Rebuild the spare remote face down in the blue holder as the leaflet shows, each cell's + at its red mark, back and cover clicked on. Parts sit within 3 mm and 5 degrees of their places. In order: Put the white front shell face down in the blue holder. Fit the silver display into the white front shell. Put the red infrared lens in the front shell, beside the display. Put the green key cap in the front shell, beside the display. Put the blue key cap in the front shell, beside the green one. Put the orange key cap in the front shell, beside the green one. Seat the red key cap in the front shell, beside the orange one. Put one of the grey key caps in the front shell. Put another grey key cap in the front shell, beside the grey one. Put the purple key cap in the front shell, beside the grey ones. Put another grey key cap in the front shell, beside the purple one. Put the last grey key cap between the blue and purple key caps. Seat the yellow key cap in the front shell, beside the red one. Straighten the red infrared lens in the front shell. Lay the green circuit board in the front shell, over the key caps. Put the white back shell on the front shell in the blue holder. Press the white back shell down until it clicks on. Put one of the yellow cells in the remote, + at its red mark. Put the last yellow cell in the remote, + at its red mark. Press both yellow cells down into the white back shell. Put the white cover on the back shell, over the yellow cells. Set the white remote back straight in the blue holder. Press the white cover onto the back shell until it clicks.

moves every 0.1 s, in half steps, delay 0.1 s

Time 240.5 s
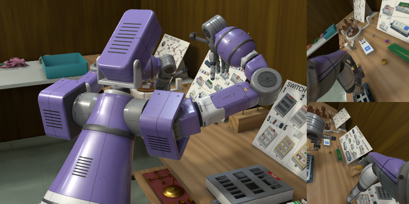C519 R560594600500600500542500591096t515488623i521606624m504606625r487607622e584585523 L510645663503600491534491406020t516478607i517430608m506455563r490458556e443599625

B473488500
B459482499
B449479499
B445477499
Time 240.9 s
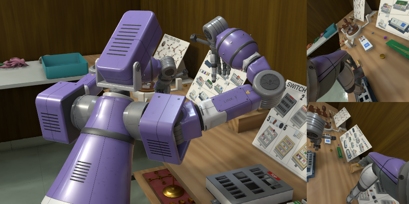C519 R560594587500600500542500591096t515488623i521606624m504606625r487607622e584585506 L510645650503600491534491406020t516478607i517430608m506455563r490458556e443599609

B446477499
B452479499
B460482500
B473488500
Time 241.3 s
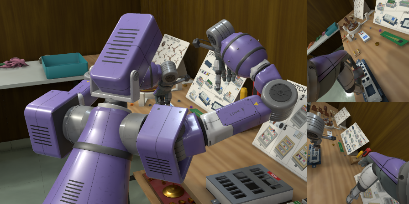C519 R560594562500600500542500591096t515488623i521606624m504606625r487607622e584585484 L510644626503600492533491406020t516478607i517430608m506455563r490458556e443599587

B488495500
hold
hold
hold
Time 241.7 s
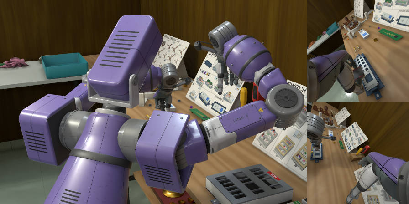C519 R559594558500600500542500591096t515488623i521606624m504606625r487607622e583585480 L510645621503600492533491406020t516478607i517430608m506455563r490458556e443599584

hold
hold
hold
hold
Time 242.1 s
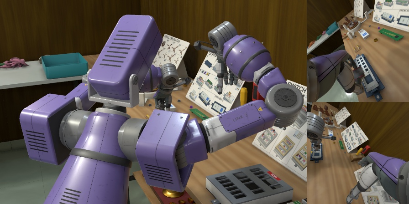C519 R559594558500600500542500591096t515488623i521606624m504606625r487607622e583585480 L510645621503600491533491406020t516478607i517430608m506455563r490458556e443599584

hold
L500518500
L501540499
L501568499
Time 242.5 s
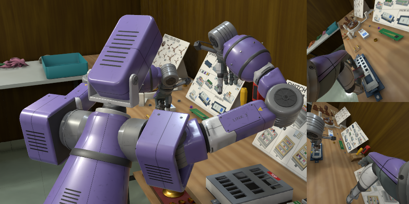C519 R559594557500600500542500591096t515488623i521606624m504606625r487607622e583585480 L510647621503600491533491406020t516478607i517430608m506455563r490458556e443601584

L501578499
L501574499
L501552499
L501528499
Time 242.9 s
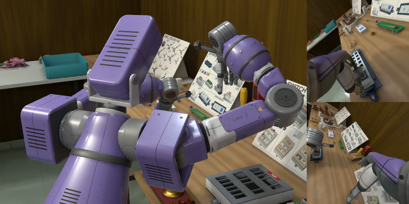C519 R559594558500600500542500591096t515488623i521606624m504606625r487607622e583585480 L510661621503600491533491406020t516478607i517430608m506455563r490458556e443609584

hold
hold
hold
L498504504e497494500
L498508507499500499500
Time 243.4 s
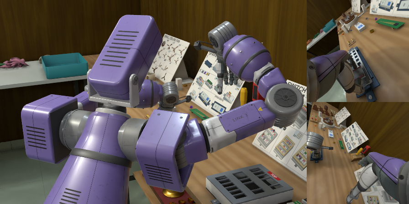C519 R559594558500600500542500591096t515488623i521606624m504606625r487607622e583585480 L510664621503600491533491406020t516478607i517430608m506455563r490458556e443609584

L500512506
L500516503
L500514500
L499508499
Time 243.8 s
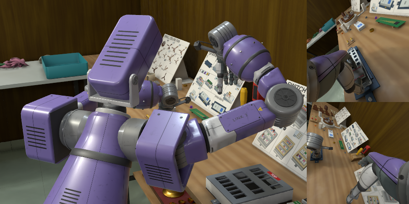C519 R559594558500600500542500591096t515488623i521606624m504606625r487607622e583585480 L510667622504599491533490406020t516478607i517430608m506455563r490458556e443610584

L499504499
L497502500
L496502498
hold
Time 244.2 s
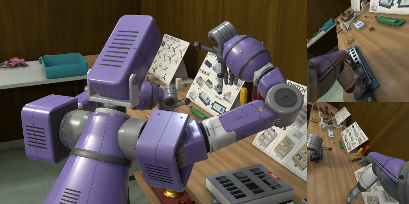C519 R559594558500600500542500591096t515488623i521606624m504606625r487607622e583585480 L510667621504600491533490406020t516478607i517430608m506455563r490458556e442610584

L497502500
L500502503
L498502504501500501500
L500502506503500500500
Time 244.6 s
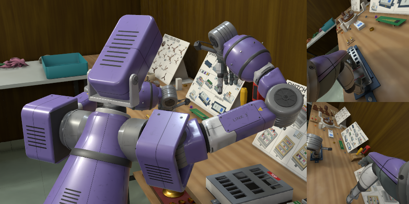C519 R559594557500600500542500591096t515488623i521606624m504606625r487607622e583585480 L509667622504600491533490406020t516478607i517430608m506455563r490458556e443611584

L500502503507500502500
L500504500508500503500
L501504499508500503500
L501504499508500503500
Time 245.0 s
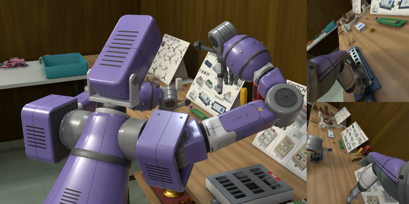C519 R559594557500600500542500591096t515488623i521606624m504606625r487607622e583585480 L509667622502600496533495406021t516478607i517430608m506455563r490458556e443610584

hold
hold
Lt501495498i501505499r500499499
Lt500498499i500502499r500499500
Lt500501500i500499500r500501500
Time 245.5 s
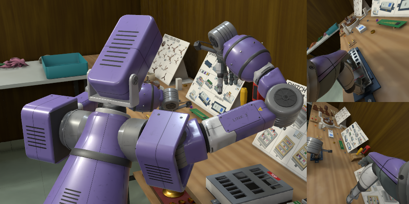C519 R559594557500600500542500591096t515488623i521606624m504606625r487607622e583585480 L509667622501600499533499406020t516478607i517430608m506455563r490457556e443610584

Lt500502500i500499500r500501501
L500504500t500503500i500498500
Lt500503500i500497500
Lt499504500i499496500
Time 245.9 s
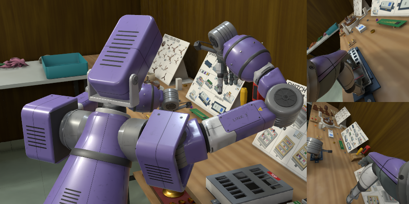C519 R559594558500600500542500591096t515488623i521606624m504606625r487607622e583585480 L509668622501600499533499406024t516481607i517428608m506455563r490458557e443611584

Lt498503501
hold
Lt500502500
Lt499502500
Lt500502500
hold
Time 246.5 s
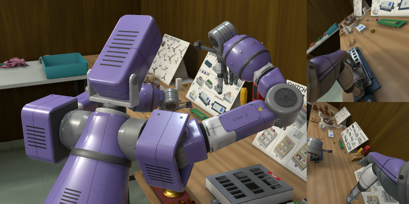C519 R559594558500600500542500591096t515488623i521606624m504606625r487607622e583585480 L509668622501600499533498406028t515483607i516425608m506455563r490458557e443611584

Lt501502500
L500496500
L500488500
L497468500
L491450502t501498500m500501505r500501504
L478428506501502501500m500500506r500501505e476458506
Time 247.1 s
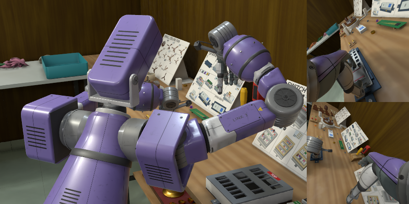C519 R559594558500600500542500591096t515488623i521606624m504606625r487607622e583585480 L509663622501600499533498406030t516485607i516425608m506455563r490458557e442608584

L461420508501504501500t500497500m500500506r500502506e457454509
L431428513500506500500m500500506r500501505e424456511
L404452515500506500500m500501505
L383472521500506500500r500500502
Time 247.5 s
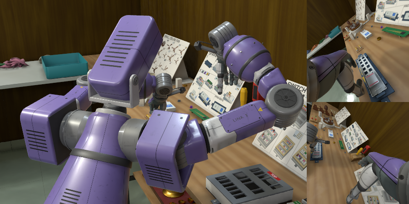C519 R560594557500600500542500591096t515488623i521606624m504606625r487607622e583585480 L498649624501600500530499405026t516482607i516425608m506456572r490460564e428600586

L370492522499506501500
L364496524500506500500r500500501e369498485
L363498523500506500500
L367498521499506501500
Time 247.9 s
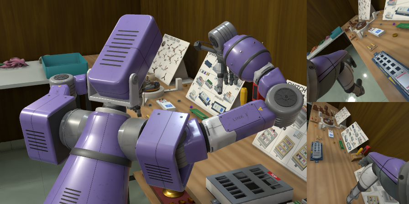C519 R559594558500600500542500591096t515488623i521606624m504606625r487607622e584585480 L472646629501600500526500403025t516481607i516425608m506457574r490460566e401600584

L365498523499506501500
L367498524500506500500
L365498523500506500500e402502443
L363498523500506500500
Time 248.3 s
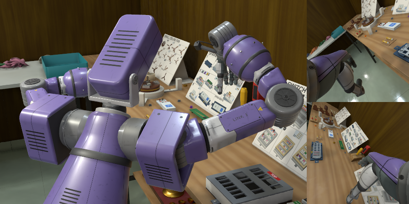C519 R559594558500600500542500591096t515488623i521606624m504606625r487607622e584585480 L443646634501600500521500402025t516481607i516425608m506457574r490460566e378602573

L367496521500506500500
L365498523501504501500
L365498523501504501500
L365498523500506500500
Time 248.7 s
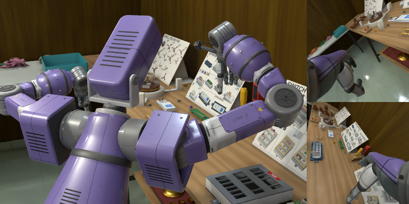C519 R559594557500600500542500591096t515488623i521606624m504606625r487607622e583585480 L416646639500600500517500402025t516481607i516425608m506457574r490460566e363604561

L361498524500506500500
L363498523501506501500
L367496521501506501500
L370498522501506501500
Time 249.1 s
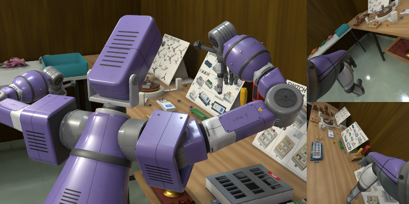C519 R559594558500600500542500591096t515488623i521606624m504606625r487607622e583585480 L387645644500600500513500401025t516481607i516425608m506457574r490460566e356606551

L383498521
L410498516500504500500
L437498510
L471500504501502501500
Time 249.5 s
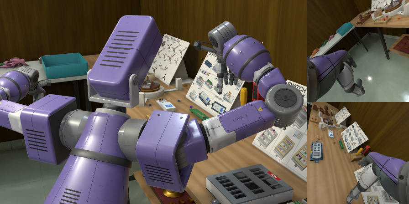C519 R559594558500600500542500591096t515488623i521606624m504606625r487607622e583585480 L365644648501600500510500400025t516481607i516425608m506457574r490460566e355606550

hold
L500500500
hold
hold
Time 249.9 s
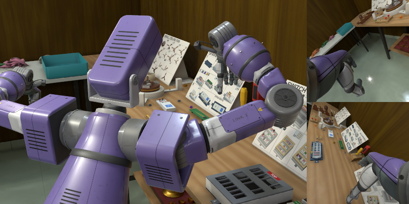C519 R559594558500600500542500591096t515488623i521606624m504606625r487607622e583585480 L363644648500600501509501400025t516481607i516425608m506457574r490460566e355606550

B501501500
B502503499
B504505498
B505506497
B507508497
